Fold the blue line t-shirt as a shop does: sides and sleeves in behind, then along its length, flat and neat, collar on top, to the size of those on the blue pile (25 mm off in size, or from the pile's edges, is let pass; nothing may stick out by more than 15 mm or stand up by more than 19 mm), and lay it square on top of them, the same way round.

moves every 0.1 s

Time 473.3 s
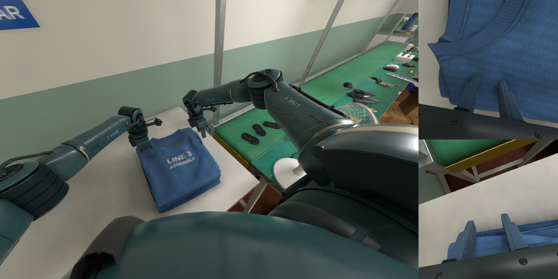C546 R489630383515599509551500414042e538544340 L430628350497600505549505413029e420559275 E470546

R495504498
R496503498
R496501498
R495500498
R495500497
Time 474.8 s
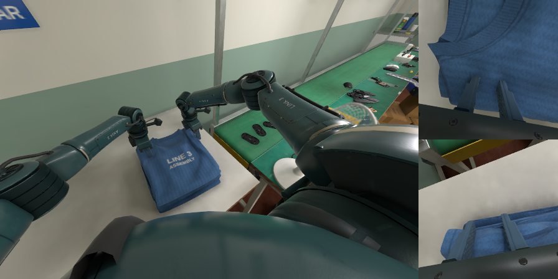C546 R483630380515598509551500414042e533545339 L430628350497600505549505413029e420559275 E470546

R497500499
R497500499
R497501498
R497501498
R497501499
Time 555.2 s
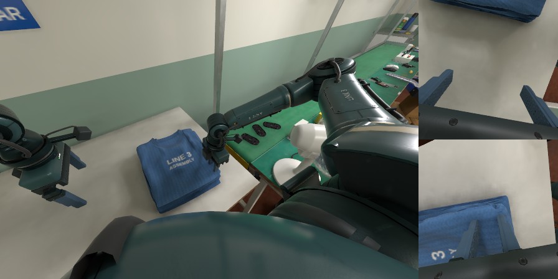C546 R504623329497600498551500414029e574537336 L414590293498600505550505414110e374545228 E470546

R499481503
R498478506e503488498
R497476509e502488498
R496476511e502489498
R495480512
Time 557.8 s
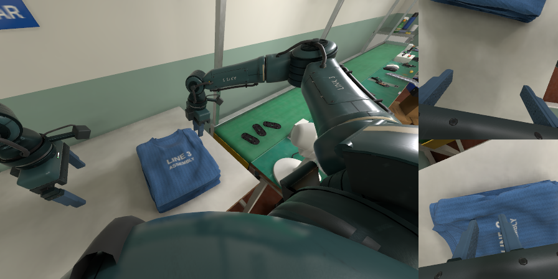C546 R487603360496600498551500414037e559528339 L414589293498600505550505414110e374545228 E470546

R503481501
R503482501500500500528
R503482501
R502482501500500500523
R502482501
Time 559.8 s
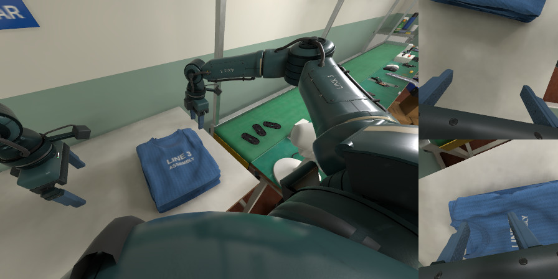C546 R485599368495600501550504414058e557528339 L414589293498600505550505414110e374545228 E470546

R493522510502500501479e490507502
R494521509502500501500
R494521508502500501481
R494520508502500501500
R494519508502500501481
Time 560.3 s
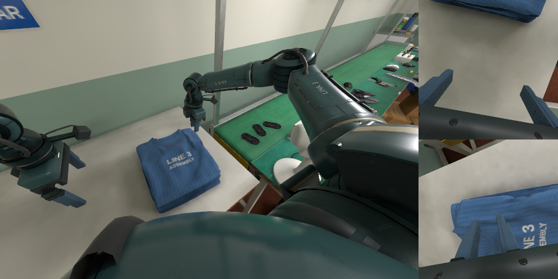C546 R482611373493600505550507414023e551533340 L414589293498600505550505414110e374545228 E470546

R496517508502500501500
R496517507501500501482
R496515506501500501500
R496515506502500501500
R497514505
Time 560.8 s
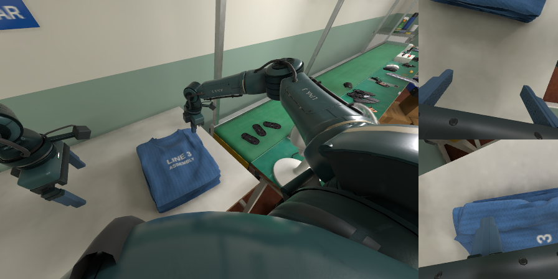C546 R480620377492599507550510414000e547538341 L414589293498600505550505414110e374545228 E470546

R497513504
R497511505
R498511503
R499509502
R500508501
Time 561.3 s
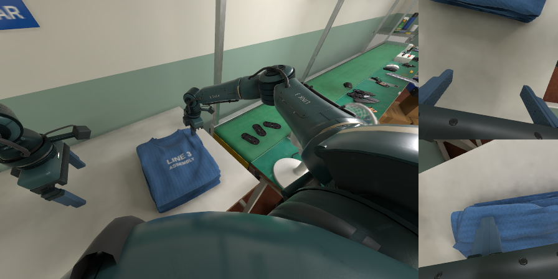C546 R479625379492599507550511414000e544542340 L414589293498600505550505414110e374545228 E470546

R500508501
R500507500
R500506500
R500505500
hold
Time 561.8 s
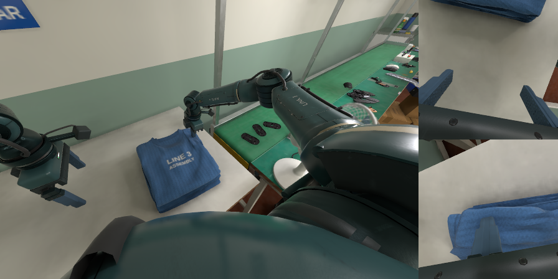C546 R478628379492599508550511414000e543544340 L414589293498600505550506414110e374545228 E470546

hold
R500502501
R499502502
R498502503
R498502503
R498502502
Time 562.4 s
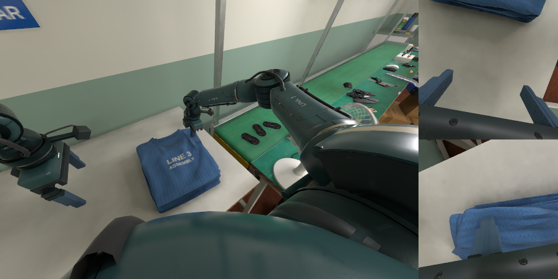C546 R478628380492599507550511414000e542544340 L414589293498600505550506414110e374545228 E470546

R499502502
R499502503
R498502503
R498502503
R498502503
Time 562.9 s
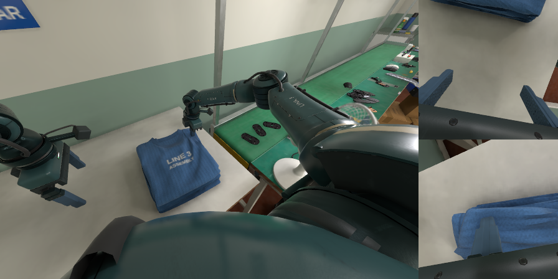C546 R477628381492599507550511414000e541545340 L414589293498600505550506414110e374545228 E470546

R498502503
R498502503
R498503503
R498503503
R499502502
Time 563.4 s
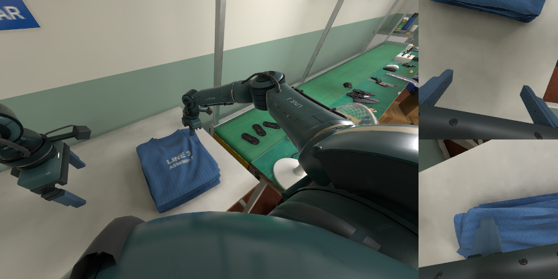C546 R476629382492599507550511414000e539545340 L414589293498600505550506414110e374545228 E470546

hold
hold
R500499501
R500496501
R499494501
R499492500
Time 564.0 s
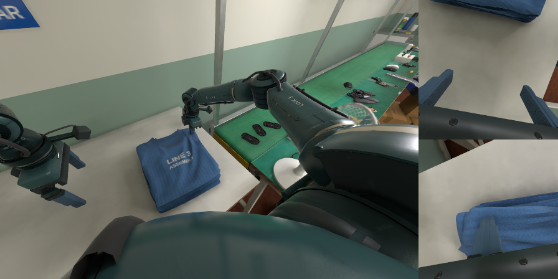C546 R476627382492599507550511414000e540544340 L414589293498600505550505414110e374545228 E470546

R500490500
R500489501
R498488503501500501500
R496487506502500502500
R495486510502500502500
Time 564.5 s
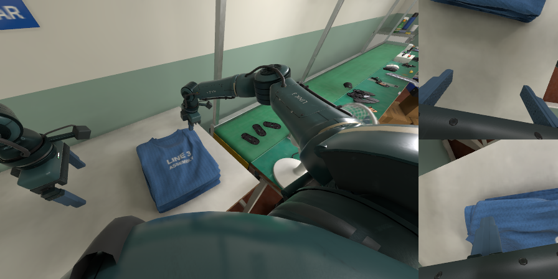C546 R475620384490599510550513415000e541541340 L414589293498600505550505414110e374545228 E470546

R493485514502501501500
R490484518503500501500
R489484518503500501500
R494490512502500501500
hold
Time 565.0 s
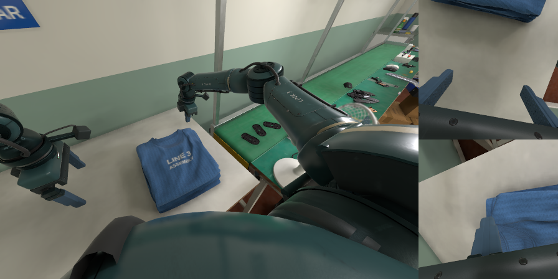C546 R471613391488598513550517415000e536540340 L414589293498600505550505414110e374545228 E470546

R500500501 L500500500
hold
R500501501500501500500
R501504506501505500500
R501508512502510500500
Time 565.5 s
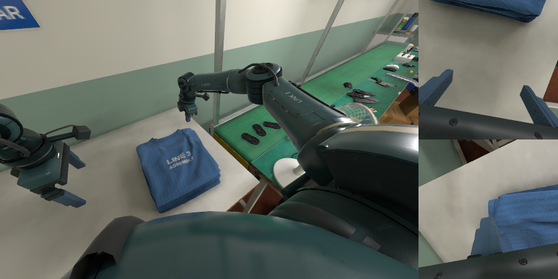C546 R471614393489598515545518413000e535540340 L414589293498600505550505414110e374545228 E470546

R501510514503513500500
R501511514503513500500
R500511512503513500500
R501511510503513500500
R501512507503513500500
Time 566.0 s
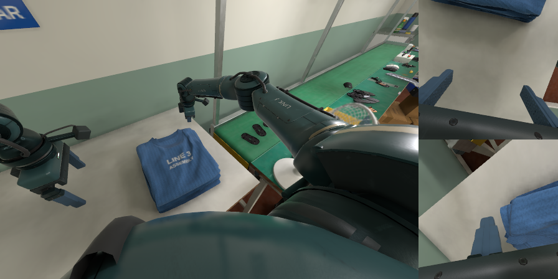C546 R472620399493597522525523406000e528545338 L414589293498600505550505414110e374545228 E470546

R501512505503512500500
R500512502502507501500
R501513500
R501514500
R500514500
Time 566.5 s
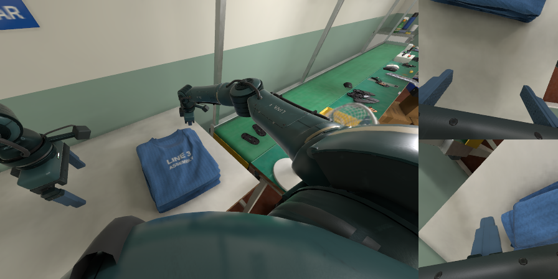C546 R472627400495597525514526404000e526549337 L414589293498600505550505414110e374545228 E470546

R499514500
R500513500
R500508500
hold
hold
hold
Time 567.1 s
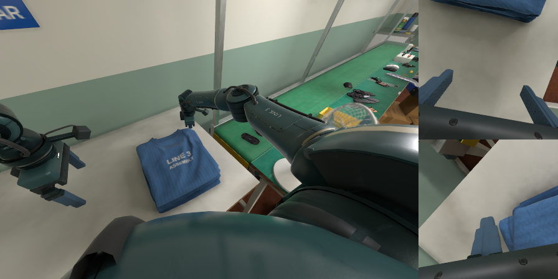C546 R472632400494597525514526404000e524552336 L414589293498600505550505414110e374545228 E470546

R501500499
R501500496
R501500495
R502499496
R502500496
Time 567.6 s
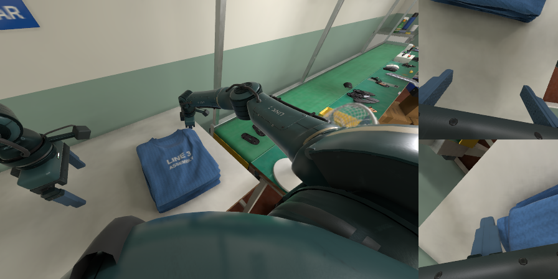C546 R472632399495597525514526404000e527551337 L414589293498600505550505414110e374545228 E470546

R501500496
R501499496
R501499497
R501499497
R500499497
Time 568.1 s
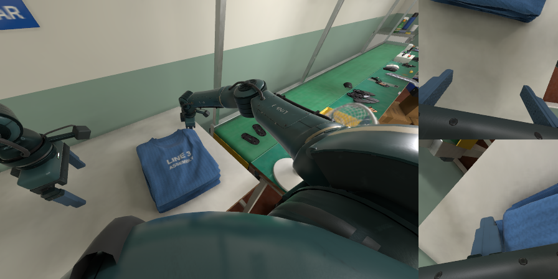C546 R473631397495597525514526404000e529550338 L414589293498600505550505414110e374545228 E470546

R500499497
R501499497
R501498498
R501498498
R500498498
